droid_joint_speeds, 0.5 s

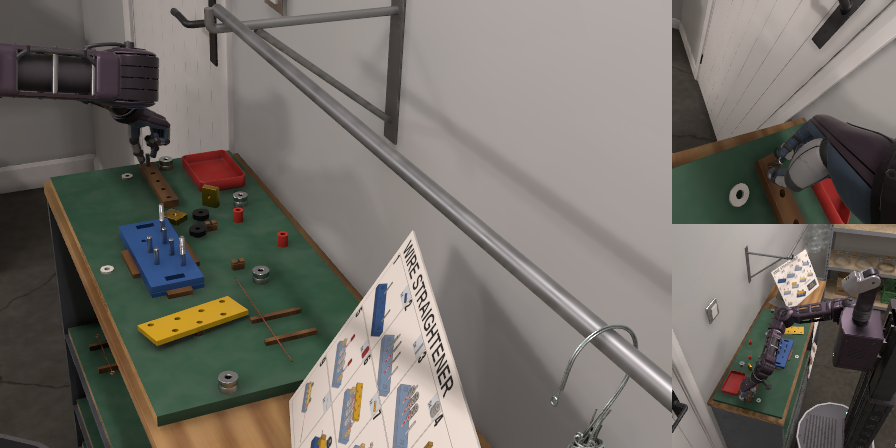R joints 78 0 -109 85 40 -58 81, 488 159 55, 0 0 -100, 90 43 0, 8, tips 13 25 105, 13 54 105, 6 37 62, -8 34 55, -18 34 49. Torso joints 674. Base. Camera -47 -1505 841, 44 76 -47, 87 -48 3

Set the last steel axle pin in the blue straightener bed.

[0.00, 0.00, 0.00, 0.00, 0.00, 0.00, 0.00, 1.00, -0.002, 0.014, 0.000, 0.001, -0.011, 0.000, 0.000, 0.000, 0.000, 0.000, 0.000, 0.000, 0.002, -0.002, 0.002, 0.000, 0.000, 0.000, 0.000]
